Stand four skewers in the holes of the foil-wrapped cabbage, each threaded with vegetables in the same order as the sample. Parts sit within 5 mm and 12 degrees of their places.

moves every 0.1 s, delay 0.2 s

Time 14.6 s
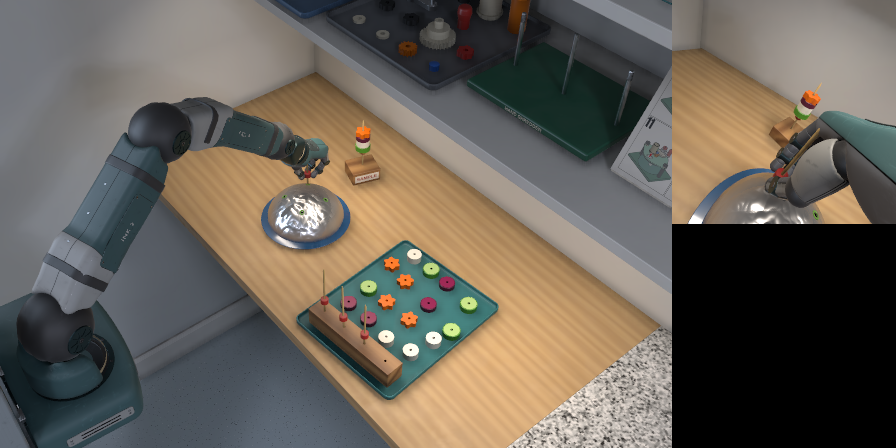C544 R484807604486596523580497561009t515534624i521556625m504560626e430707512

Rt500493499i500508500m500507499
Rt500496500m500505500
Rm500502500
Ri500502500
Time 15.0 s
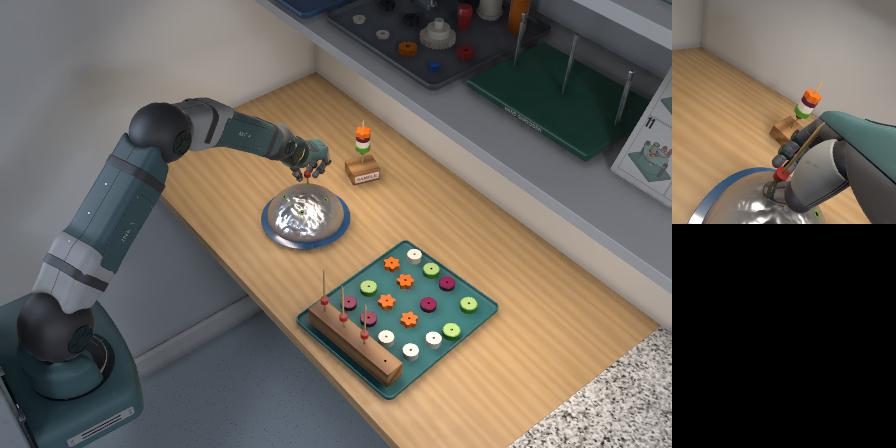C544 R484807604486596523580497561022t515528624i521564625m504566625e430707512

hold
Ri500501501
hold
hold
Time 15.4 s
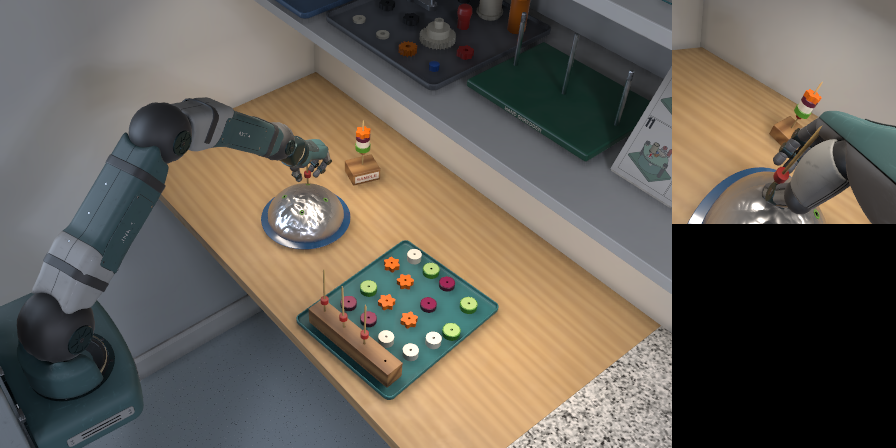C544 R484807604486596523580497561024t515528624i521566625m504566625e430707512

R500491500
R500481500
R500465500
R500453499
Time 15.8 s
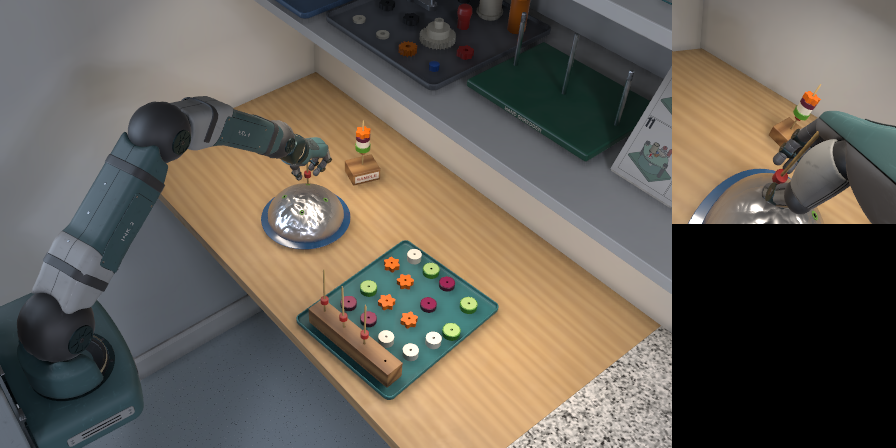C544 R484804604486596523580497561024t515528624i521566626m504566625e429705511

R502451493500501500500
R504457485500502500500
R507471472500504500500
R510484460500506501500
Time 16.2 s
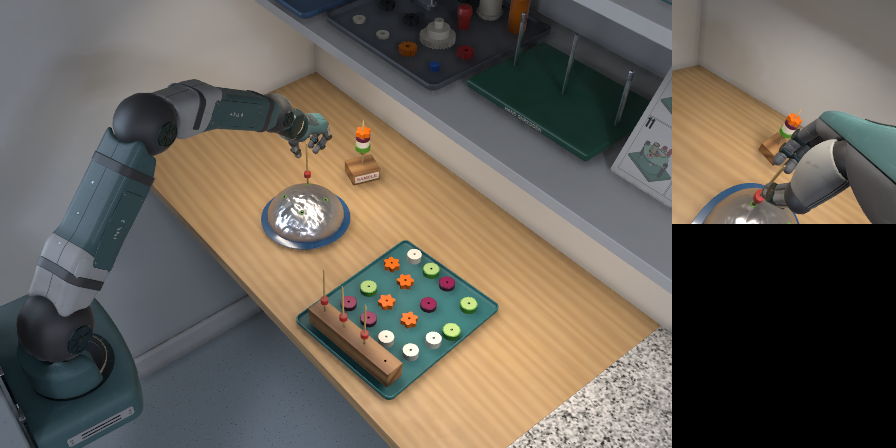C544 R485785601487596523580497559024t515528624i521566626m504566625e426696504

R514493450500508501500
R515498446500510502500
R516500444501511502500
R516501444501511501500
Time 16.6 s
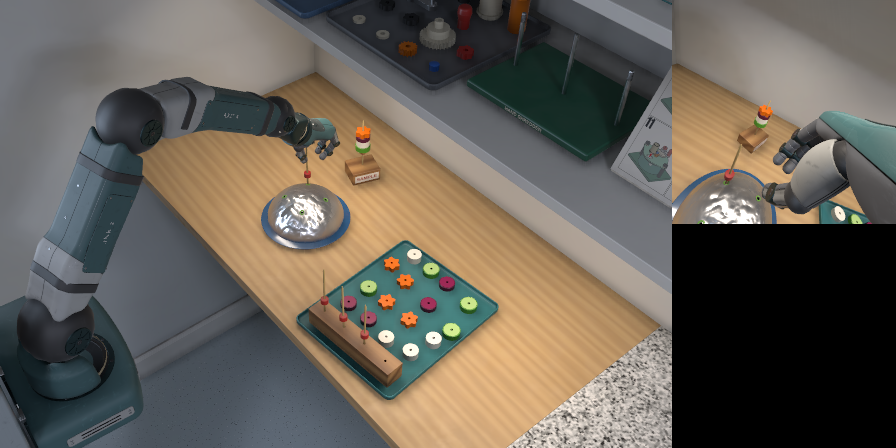C544 R490780582488596525587498550024t515528624i521566626m504566625e424687493

R516501443500510501500
R516502443500511501500
R516502443500512501500
R516502443500512502500
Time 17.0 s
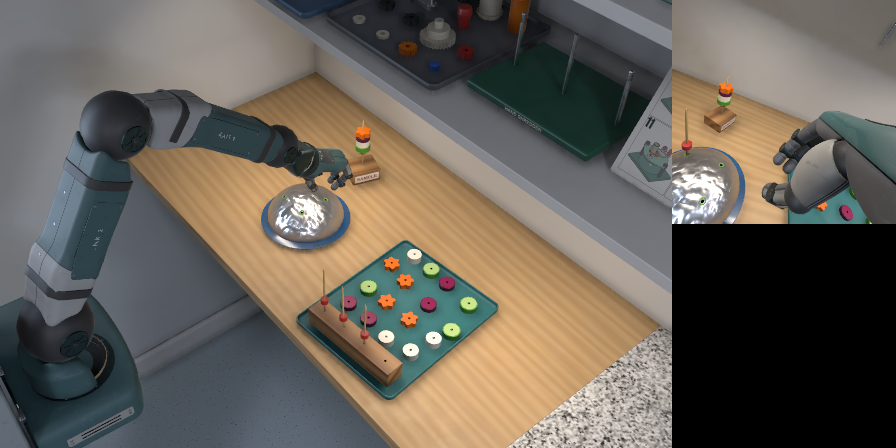C544 R496781558491595529593498535024t515528624i521566626m504566625e422680482

R516502443500512501500
R517503442500513501500
R517504442501513501500
R516504442501514501500
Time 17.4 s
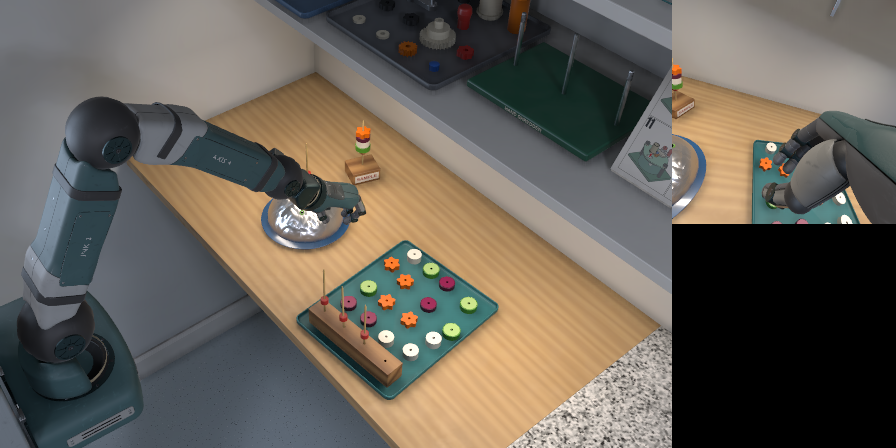C544 R502781535494595531598500518024t515528624i521566626m504566625e420677473

R516504442501514501500
R516503442500514501500
R516504443500513501500
R515504446500512500500
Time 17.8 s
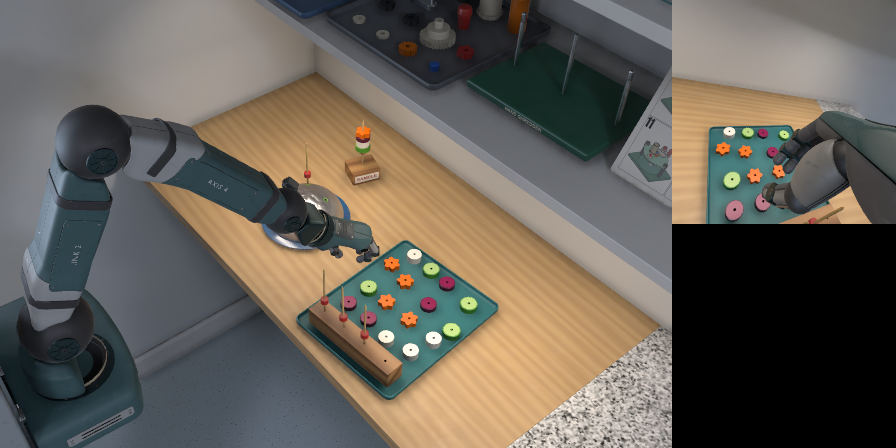C544 R508783512500594534600501498024t515528624i521566626m504566625e419675466

R512502458500509500500
R509501471499506500500
R505501485
R502502494
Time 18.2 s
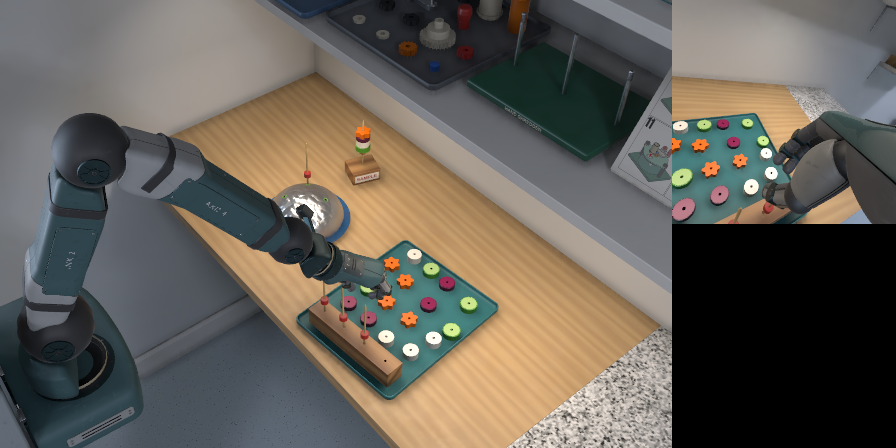C544 R512784495504594534599502484024t515528624i521566626m504566625e420675461

hold
hold
hold
hold
R500508500
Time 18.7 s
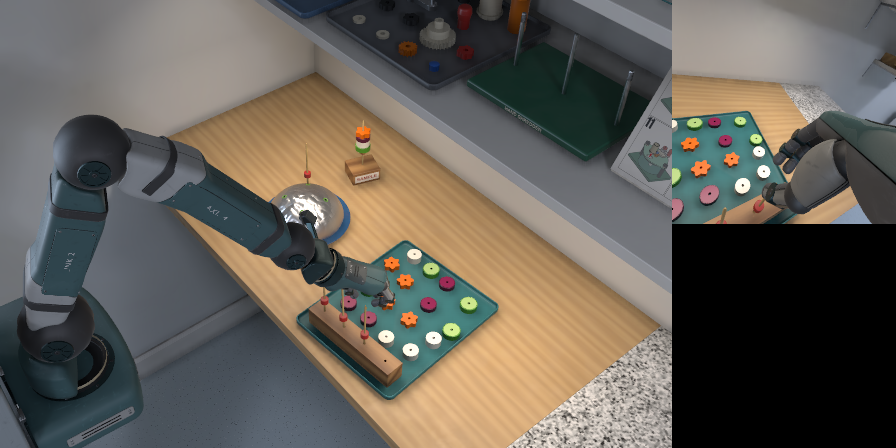C544 R513785493504594533599501484024t515528624i521566626m504566625e420675461

R500519500
R501535499
R501546499
R500547499
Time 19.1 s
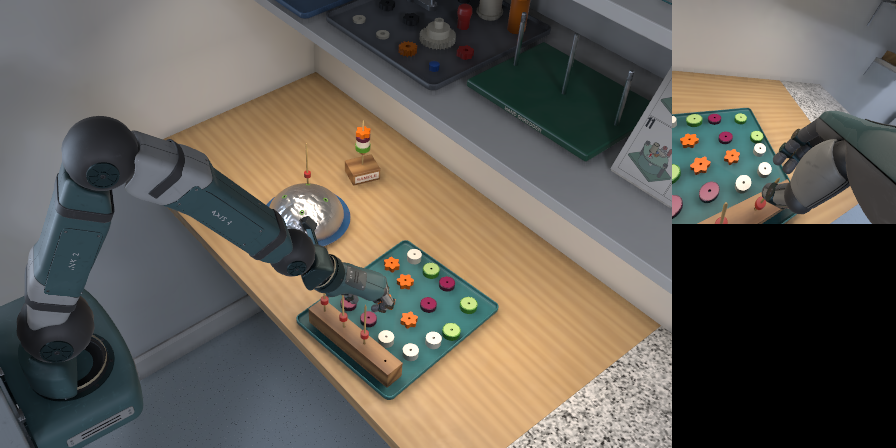C544 R513792493504594533599501484024t515528624i521566626m504566625e426677463

R499539500
R499528500
R500518499
R500509499
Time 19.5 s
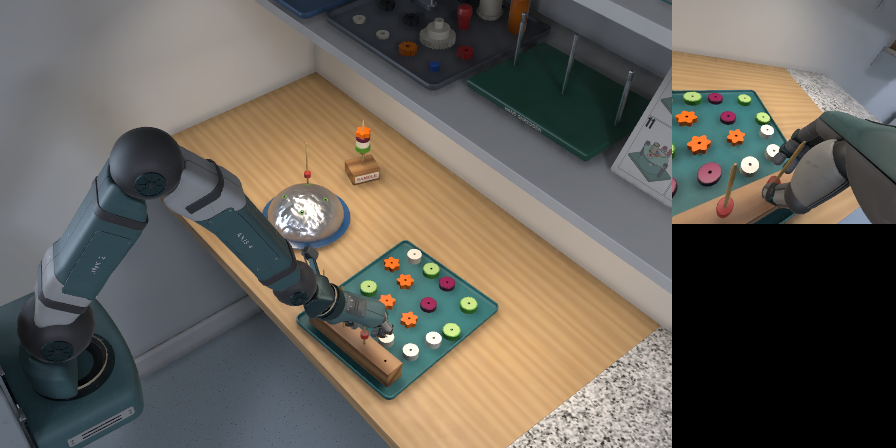C544 R513809493504594533599501484024t515528624i521566626m504566625e438685466

hold
hold
R500500500t500505500i500494500m500495500
hold
Ri500493499m500495500
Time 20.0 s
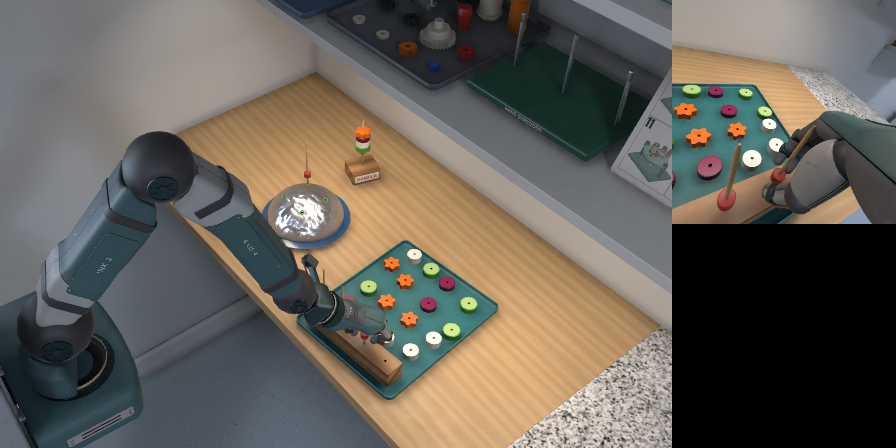C544 R513811493504594533599501483023t515528624i521566626m504566625e439686466

Rt500504500i500493499m500495500
Rt500504500i500494500m500495500
Rt500502500i500499500m500495500
Rt500502499i500499499m500499499
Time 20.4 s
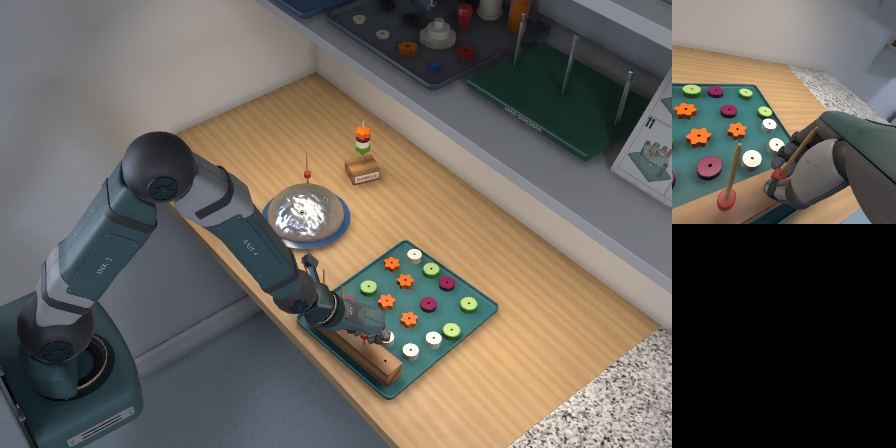C544 R513811493504594533599501483011t515533624i521558625m504560626e440686466

Rt500506498i499497498m500499499
Rt500508497i499495498
Rt500507498m501498499
Rm501497499
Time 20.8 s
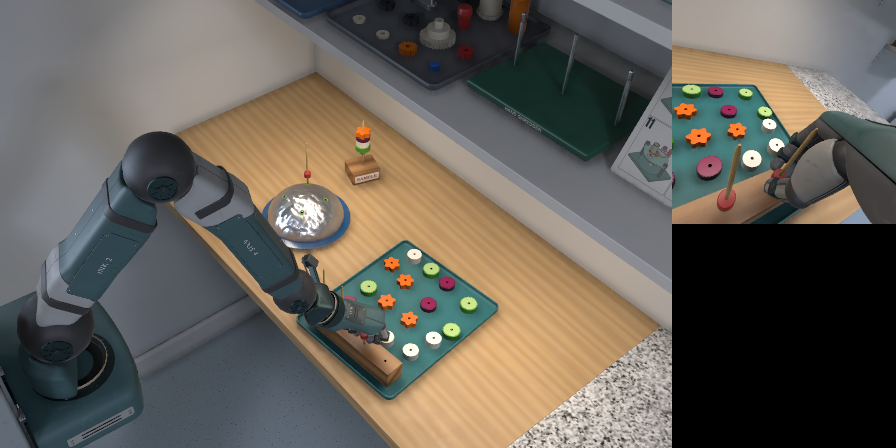C544 R513811493504594533599501484009t515534624i521557625m504559625e440686466

hold
hold
R500491500t501507498
R500480500
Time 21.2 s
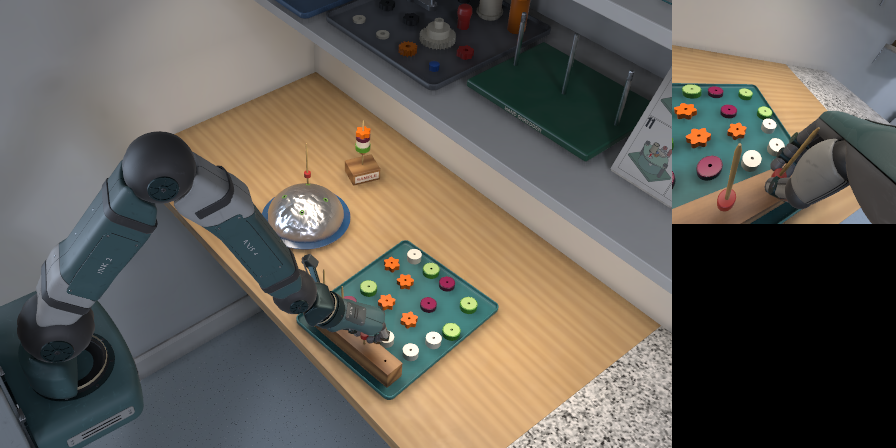C544 R513811493504594533599501483009t515534624i521557625m504559626e440686466

R499465500i500495498
R499453502t500508498m500496498
R498448509500498500500
R497451519500496500500
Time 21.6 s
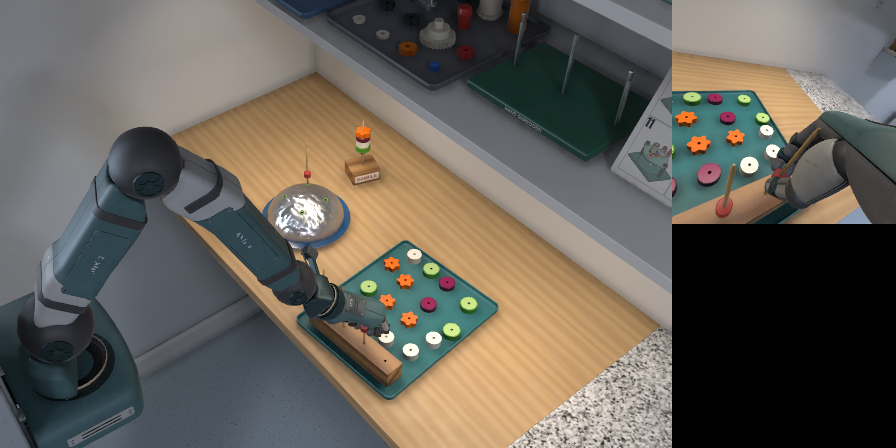C544 R513801493504594533599501483008t515534624i521557625m504559626e430679464

R494463533500493500500
R492475545499489500500t501509498i499495499
R490488553499487500500t501510497
R489496558499487500500i500494498
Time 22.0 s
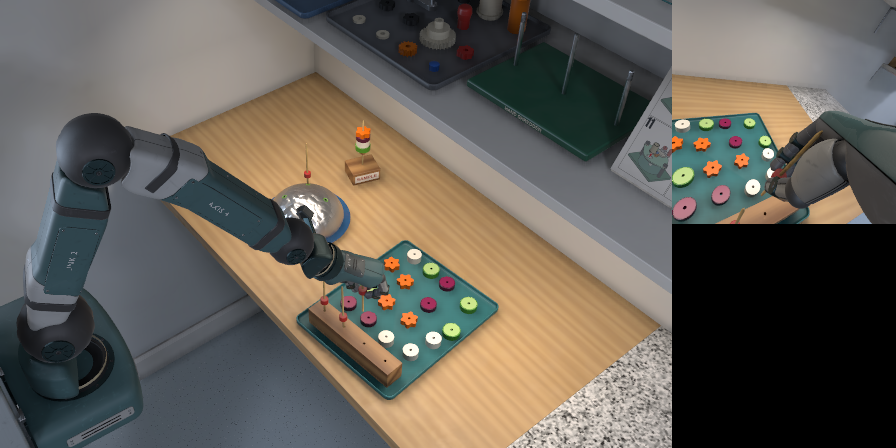C544 R511783503502594533600501491008t515534624i521556625m504558625e419675464

R488500560499487500500
R488502560499487500500
R488502560499487500500
R488504560499487500500
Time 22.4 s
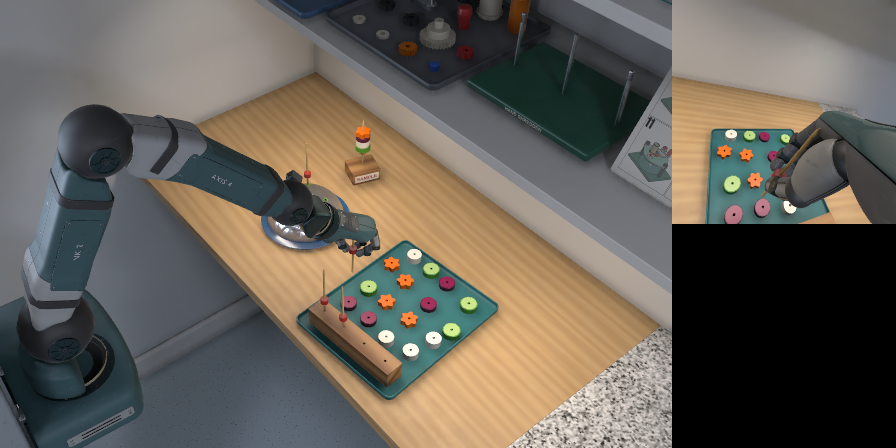C544 R507781526496595531599501511007t515535624i522556625m504559625e421677471

R488505560499488500500
R487505559499488500500
R487506559500489499500
R488507558500489499500
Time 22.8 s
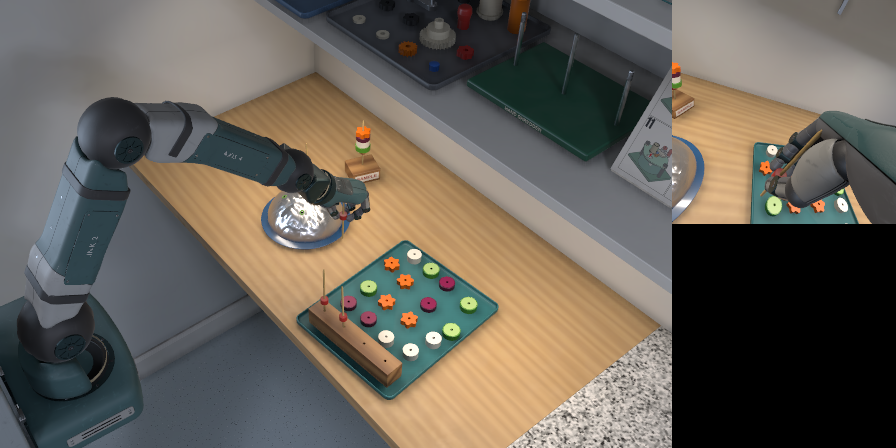C544 R502782550490596527596502528007t515535624i522556625m504559625e425682481

R488508558500490499500
R488508558499490500500
R488507553500492500500
R490507545501494500500
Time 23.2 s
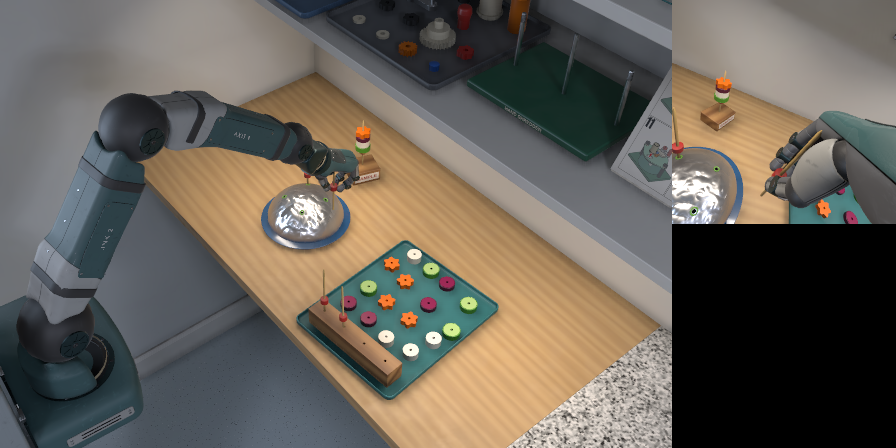C544 R498785574487596524590501543007t515535624i522556625m504559625e428689493

R493509529501496499500
R496510515
R498508506
hold
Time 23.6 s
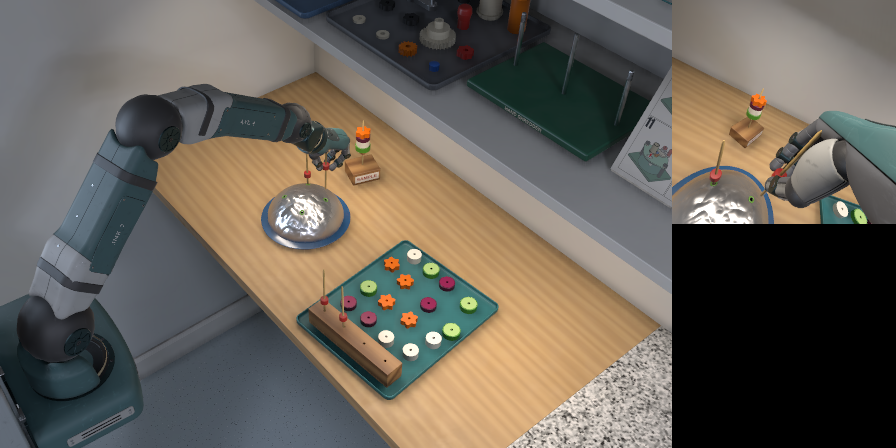C544 R494789590485596522586501551007t515535624i522556625m504559625e430696501

R500501500500500500500
hold
hold
R500507500499498498500
R500513500498496497500
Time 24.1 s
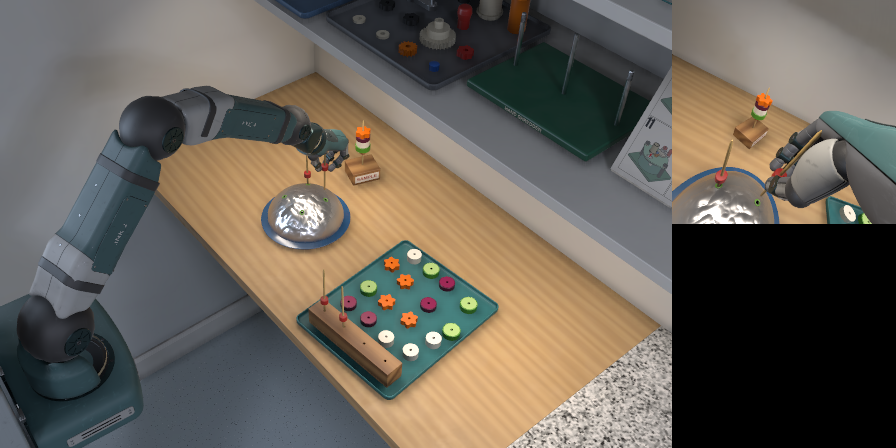C544 R494790591485596523586501551007t515535624i522556625m504559625e430696502

R500515500498496498500
R500513500
R500512499500500500500
R500514499
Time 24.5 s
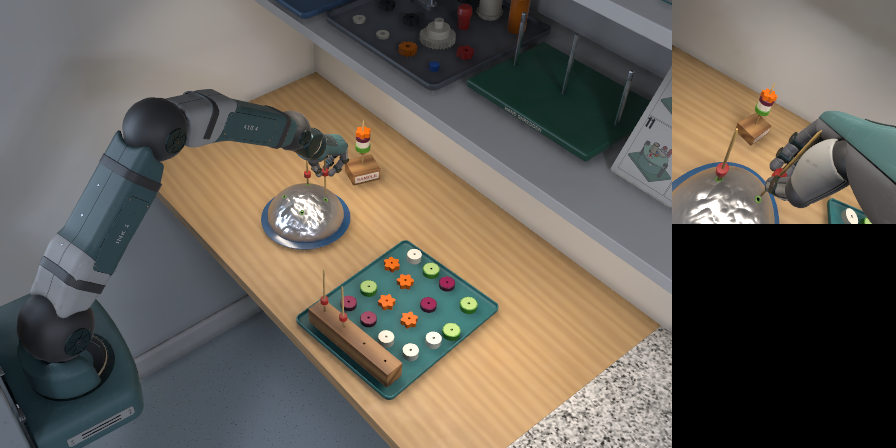C544 R494795591487597520584500555007t515535624i522556625m504559625e431699503

R500518500
R500522500
R500519500
R501512500
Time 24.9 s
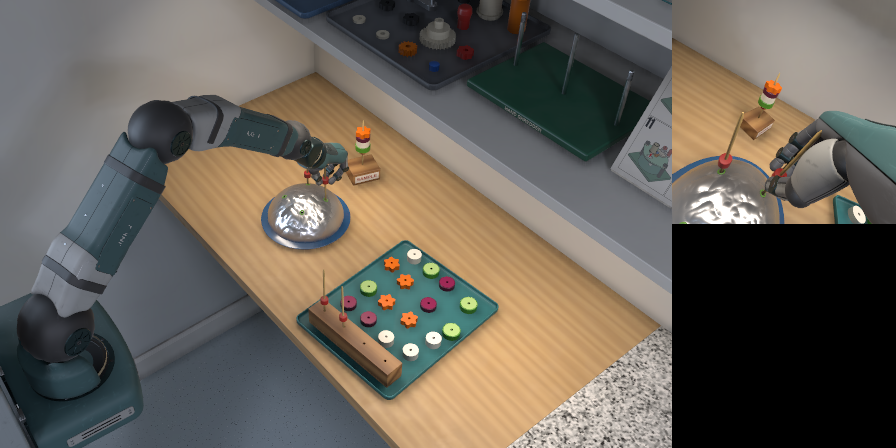C544 R494802590487597520584500554007t515535624i522556625m504559625e433702505

R500505499
hold
R500501500
hold
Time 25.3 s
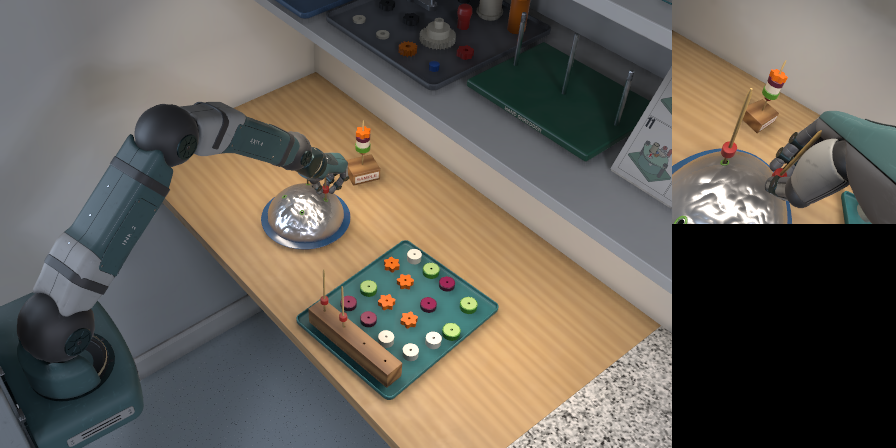C544 R494806590487597520584500554007t516535624i522556625m504559625e434704506

Rt501506498i499496499
Rt500502500i500499500m500499500
Rt500499500i500501500m500501500
Rt500497500i500503500m500504500
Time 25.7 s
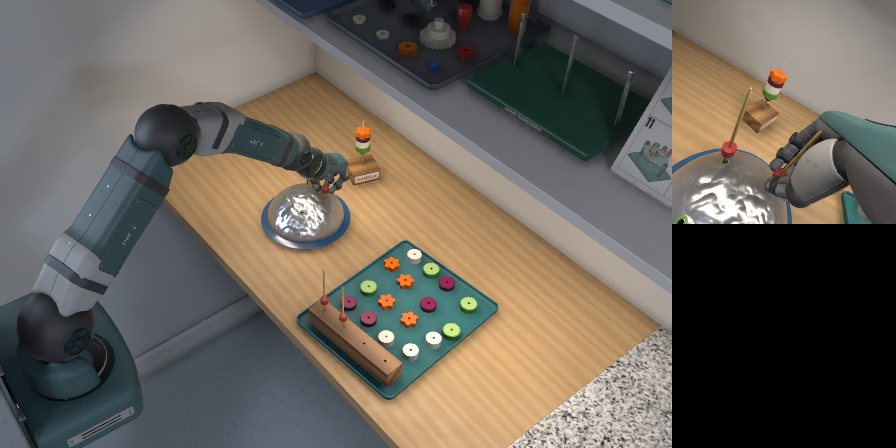C544 R494806590487597520584500554008t516535624i522556625m504559625e434704506

Rt500495500i500505500m500505500
Rt500493500i500509500m500507500
Rt500496500i500507500m500504500
hold
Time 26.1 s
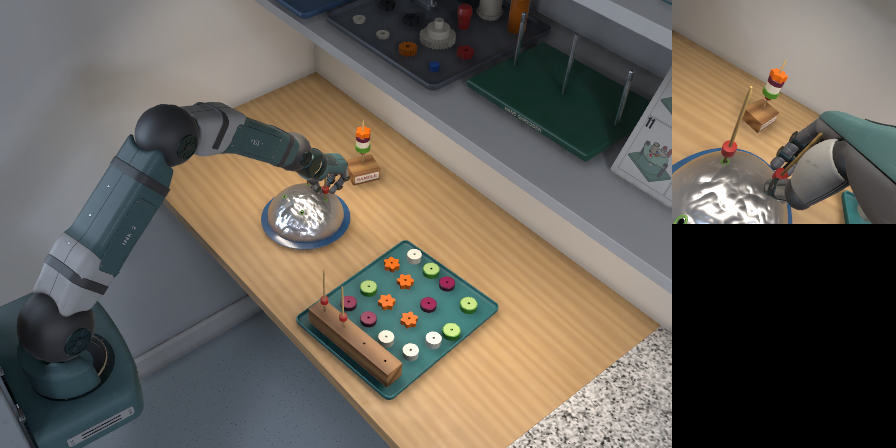C544 R494807590487597520584500554016t515530624i522560625m504563625e434704506

hold
hold
Ri499500500
hold
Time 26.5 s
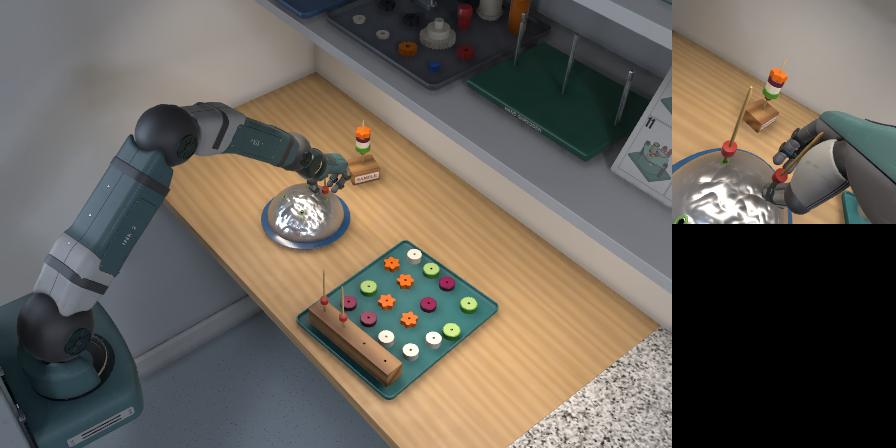C544 R494807590487597520584500554023t515528624i522566625m504566625e434704506

hold
R500491500
R500481500
R500466500
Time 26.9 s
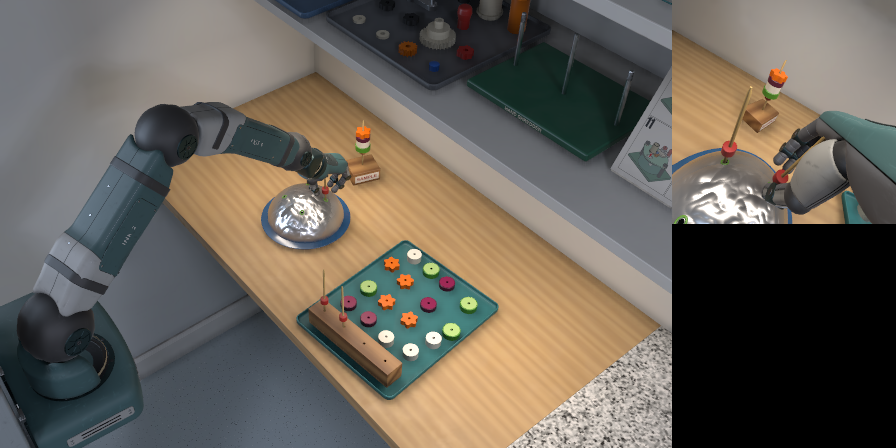C544 R494806590487597520584500554024t515527624i521566625m504566625e434703506

R500456498
R501453493
R501458486500502500500
R503471473500504501500
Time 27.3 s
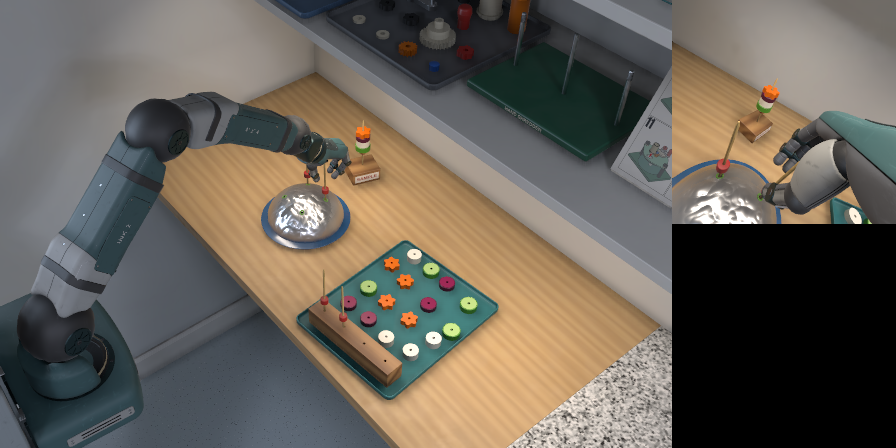C544 R494791590487597520584500554024t515527624i521566625m504566625e430695501

R504484460501507501500
R505493450501509501500
R506498445501510501500
R507501443501511501500
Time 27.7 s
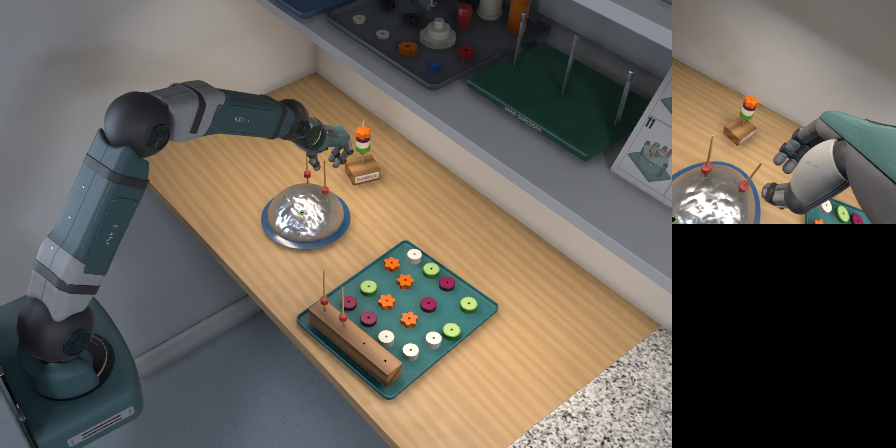C544 R496780577488597523588500548024t515527624i521566625m504566625e426686490

R507501443502511501500
R507501443501512501500
R507502443501512502500
R507503443501513501500
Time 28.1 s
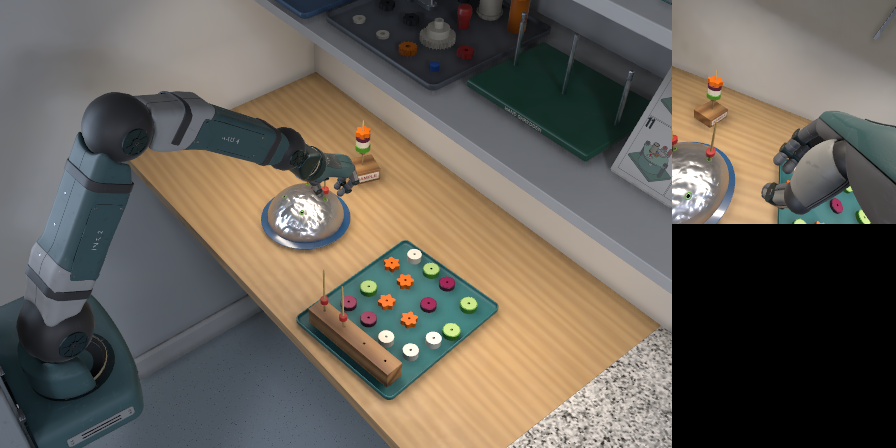C544 R498780554491596527594500533024t515527624i521566625m504566625e421679479

R507504442502513501500
R507505442501513501500
R507505442501513501500
R507506444501513500500
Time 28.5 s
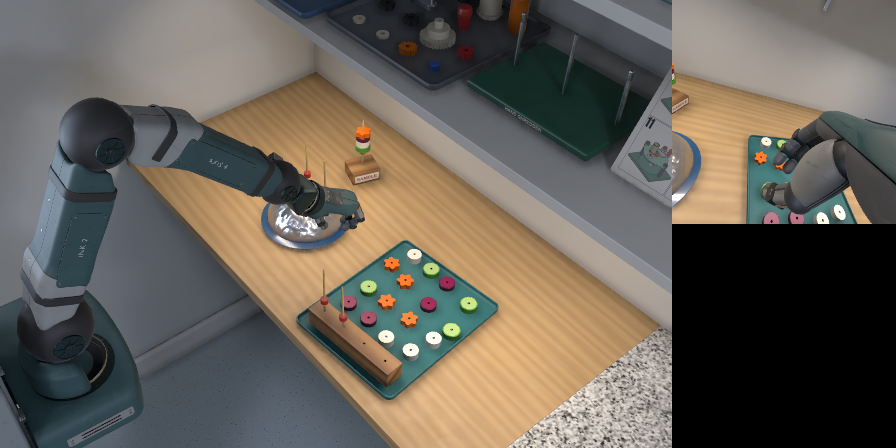C544 R500782531494595532599501515024t515527624i521566625m504566625e418675470

R507505447501512500500
R506504459500509500500
R504503472499506500500
R503503485
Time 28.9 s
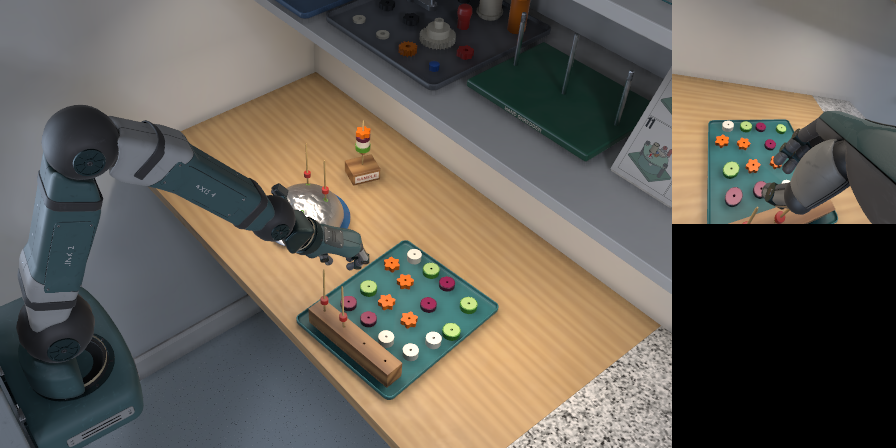C544 R502784509500594534600501497024t515527624i521566625m504566625e415674463

R502502494
hold
hold
hold
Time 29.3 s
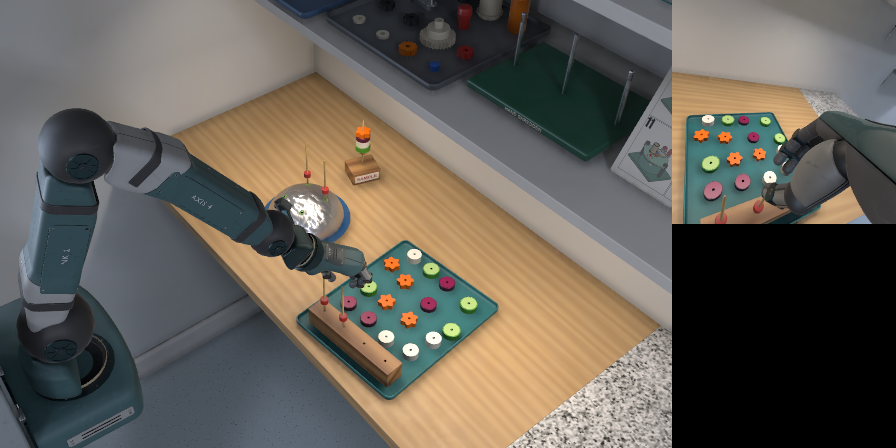C544 R503785504501594533600501494024t515527624i521566625m504566625e415674463

R500509500
R500519500
R500535500
R500546500
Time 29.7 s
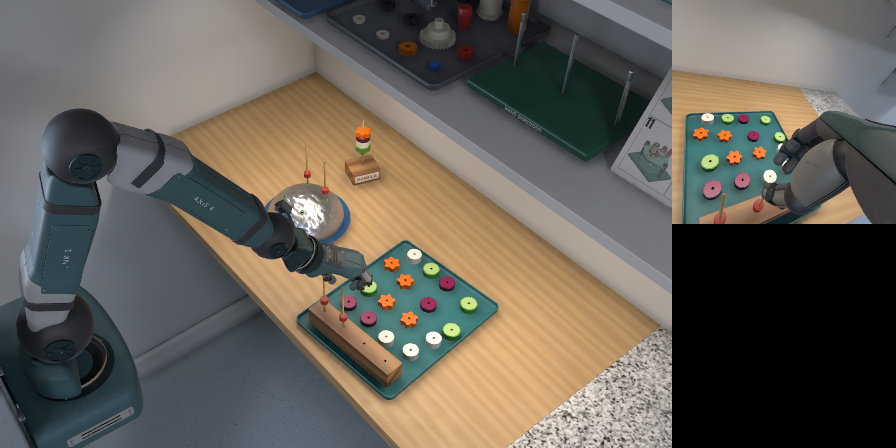C544 R503788504501594533600501494024t515527624i521566625m504566625e418675464

R500546500
R500538499
R500527499500501500500
R500519499
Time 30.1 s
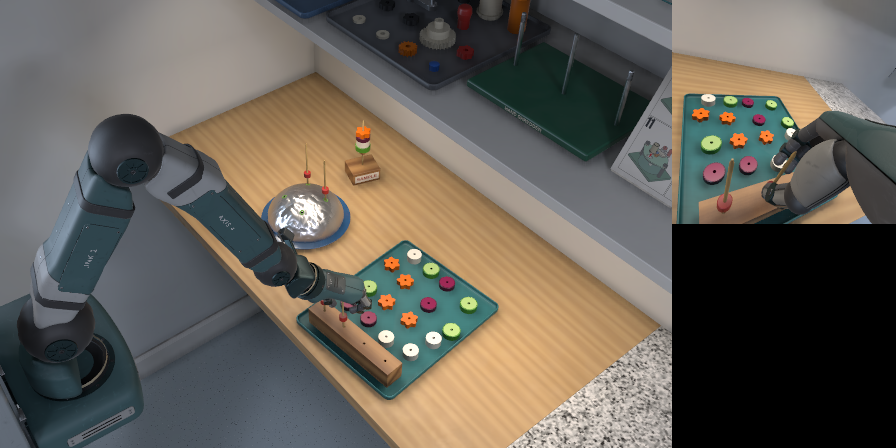C544 R503806504501594533600501494024t515527624i521566625m504566625e432682469

R500510500
R500503500500500500500
hold
Rt500505500i500496500m500495500
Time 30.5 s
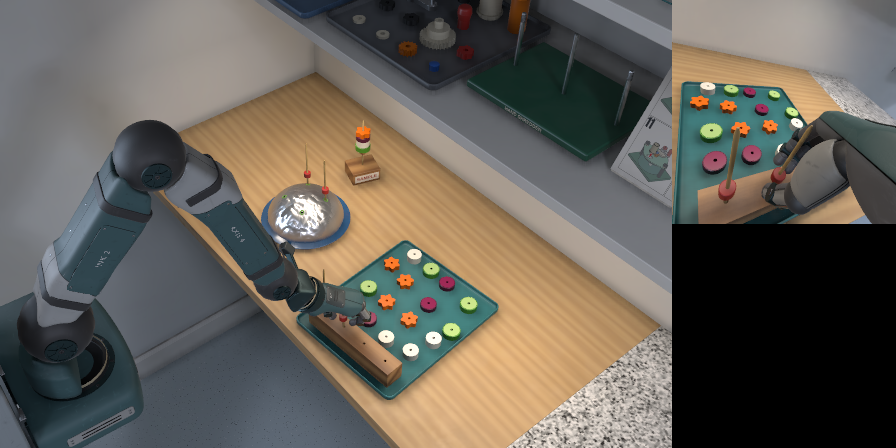C544 R503812504501594533600501494024t515527624i521566625m504566625e436684470

hold
Ri500496500m500495500
Rt500504500i500496500m500495500
Ri500496500m500495500
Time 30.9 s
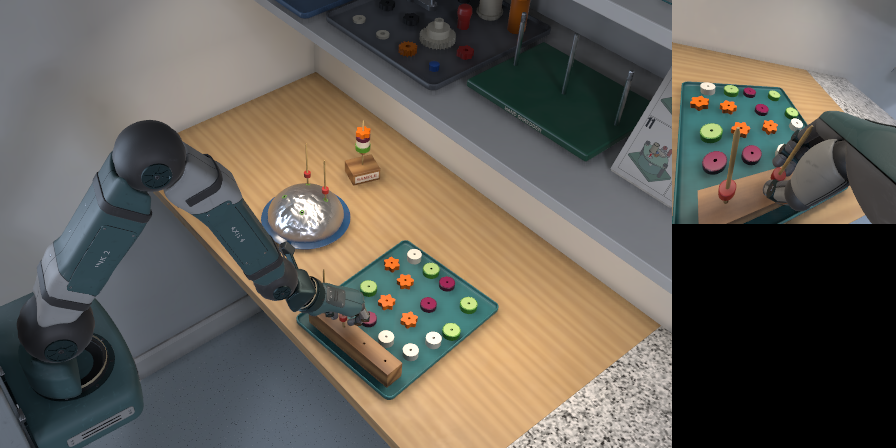C544 R503811504501594533600501494015t516532624i521562625m504561625e436684470

Rt499504500i500496500m500495500
Rt499499500i500495500m500500499
Rt500503499i500499500m500498499
Rt500507498i500498499m500497499
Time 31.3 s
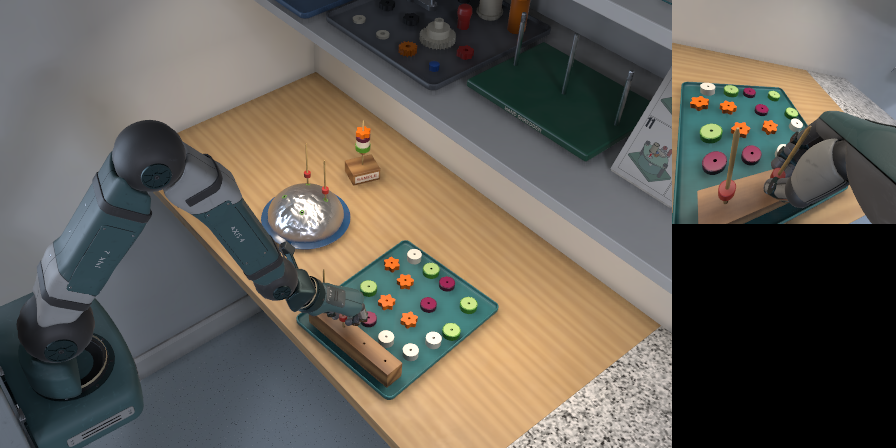C544 R503811504501594533600501494011t515533625i521558626m504558626e436684470

Rt501509497i500498498m500496499
Ri500497499
Ri500496498
Rt500507498m501496498
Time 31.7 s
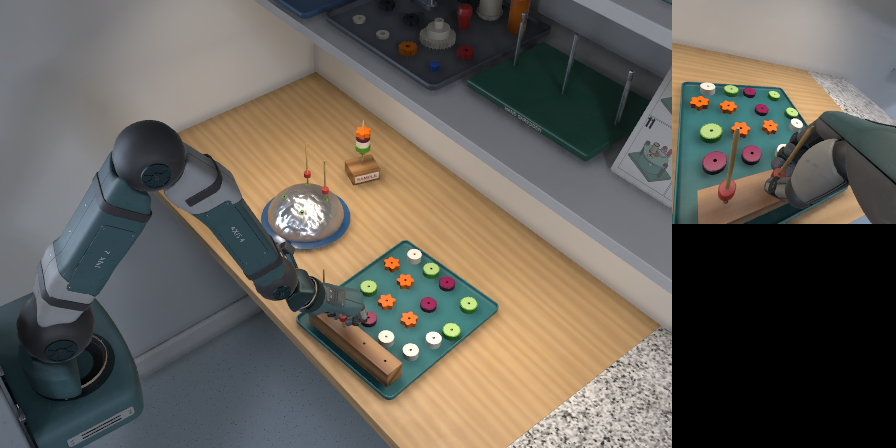C544 R503811504501594533600501494009t516535624i521559625m504558626e436684470

hold
hold
R500492500
R500481500
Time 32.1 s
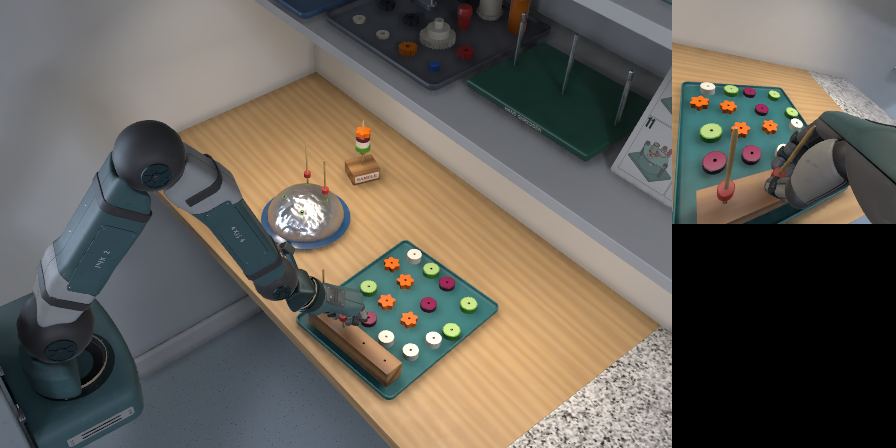C544 R503811504501594533600501494009t516534624i521558625m504558625e436684470

R500466500
R499454502
R497449508500498500500
R494452516500496500500
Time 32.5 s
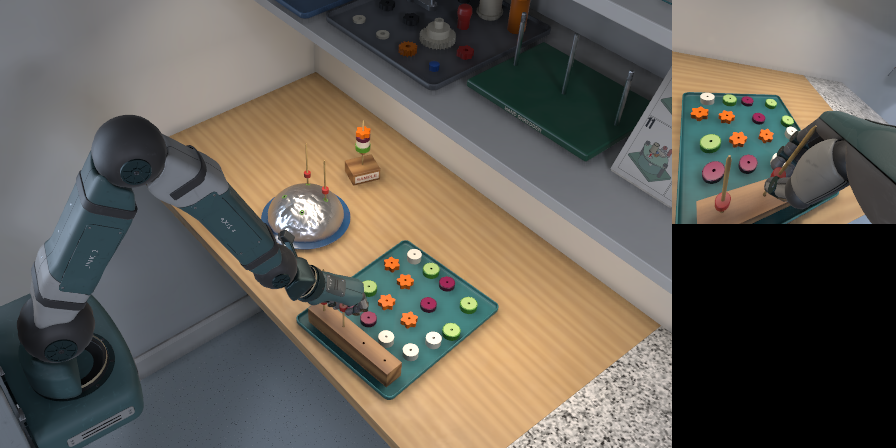C544 R503799504501594533600501494009t516534624i521558624m504558625e426678467

R490462528500493500500
R486474539499490500500
R484486549499487500500t500509498i499495499m500495498
R482495554499486500500t501510497
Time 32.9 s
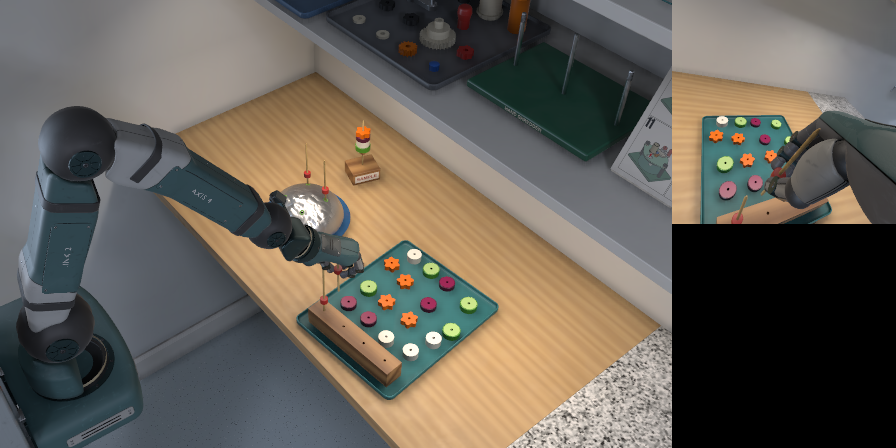C544 R499782514498594533600501503009t516534624i521558624m504558625e414673465

R481500555499486500500
R480501556499486500500i500494498
R479502556499487500500
R479503556499487500500
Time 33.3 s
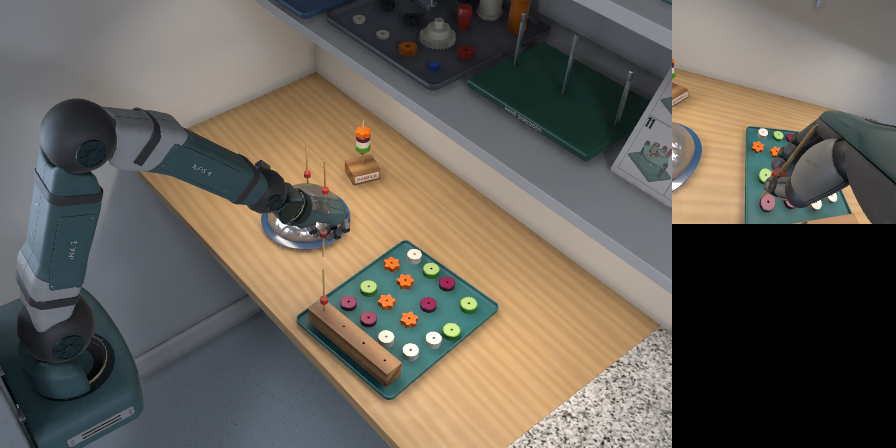C544 R492781536492595530597501523008t516535624i521558625m504558625e415675471

R479504556500487500500
R479505555500488499500
R479507555500488499500
R480508555499489500500
